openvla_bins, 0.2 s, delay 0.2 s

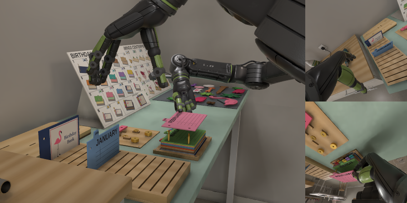R 92 34 1039, -5 37 -93, 19 92 36, 0, tips 15 40 123, 17 52 125, 6 45 63, -10 43 56, -22 42 51. L -39 -40 565, -2 97 23, 96 8 -27, 96, tips 15 12 123, 21 -106 124, 4 -106 125, -13 -107 122, -28 -104 102. Base. Camera 331, 2 -97 -23

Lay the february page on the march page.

127 135 130 128 128 128 0 128 128 128 128 128 128 128 128 128 128 128 128 128 128 128 128 128 128 128 128 128 255 128 128 128 128 128 128 128 128 128 128 128 128 128 128 128 128 128 128
